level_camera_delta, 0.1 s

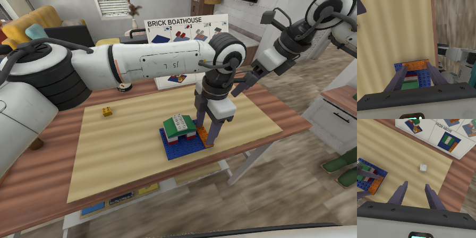R 228 284 399, -23 93 30, 79 -1 62, 60. L 89 365 266, -1 100 0, 32 0 -95, 69. Base. Camera 405, 0 75 67, 100 0 0

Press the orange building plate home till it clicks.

R500501501500500500500 L501516500499500500500 B500500500
